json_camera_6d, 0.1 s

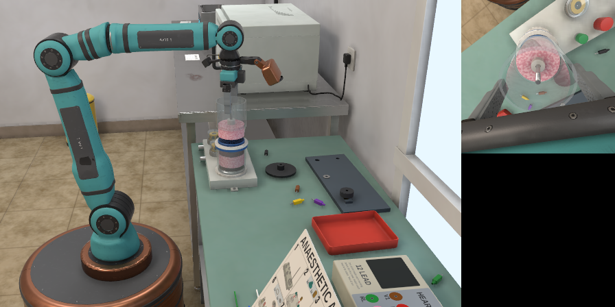R 2 -160 1743, 1 91 41, 20 -40 89, 99. Base. Camera 849, -1 -91 -41
{"arm": {"position": [0.002, -0.160, 1.743], "rotation": [-0.980, -0.072, 0.188, 0.201, -0.405, 0.892], "gripper": 0.099}, "base": [0.000, 0.000, 0.000]}

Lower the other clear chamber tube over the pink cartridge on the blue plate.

{"arm": {"position": [0.002, -0.136, 1.753], "rotation": [-0.980, -0.072, 0.188, 0.201, -0.405, 0.892], "gripper": 0.097}, "base": [0.000, 0.000, 0.000]}
